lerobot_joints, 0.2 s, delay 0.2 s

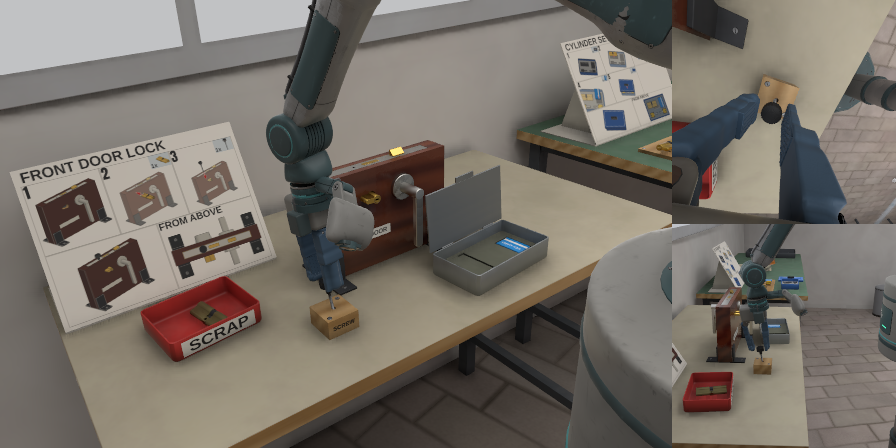R joints -14 60 88 -2 40 -79, 585 132 873, -13 -6 -99, -99 -8 14, 32. Torso joints 326. Camera -143 516 1379, 79 -43 -44, -51 -86 -7
{"j1.pos": -14.1, "j2.pos": 60.2, "j3.pos": 88.3, "j4.pos": -2.3, "j5.pos": 39.7, "j6.pos": -79.0, "grip.pos": 35, "t1.pos": 326.2}

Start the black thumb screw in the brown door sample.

{"j1.pos": -14.1, "j2.pos": 61.6, "j3.pos": 87.6, "j4.pos": -2.5, "j5.pos": 38.8, "j6.pos": -78.8, "grip.pos": 35, "t1.pos": 326.3}
